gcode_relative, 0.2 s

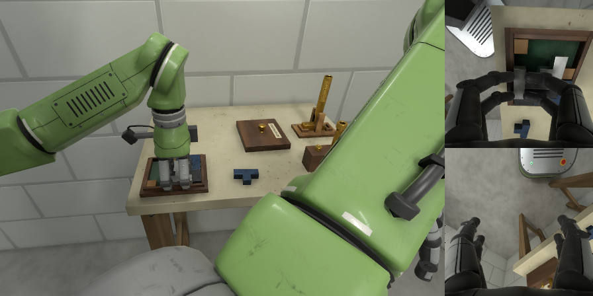R 393 -236 106, 0 0 -100, 0 100 0, 126, tips 18 -74 147, 18 74 147, -18 74 147, -18 -74 147. L 339 102 23, 0 0 -100, 68 74 0, 13, tips 18 16 130, 18 -14 130, -18 -14 130, -18 15 131. Base. Camera 112 -220 383, 62 53 -58, 65 -76 0

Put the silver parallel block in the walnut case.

T2 G91 G1 X-0.6 Y0.2 Z-0.9 A0.0 B0.0 C0.0 S0.0
T2 M100 (thumb) 0.0 1.0 0.0
T2 M100 (index) 0.0 -3.0 1.1
T2 M100 (middle) 0.0 -2.0 2.0
T2 M100 (ring) 0.0 3.0 2.0
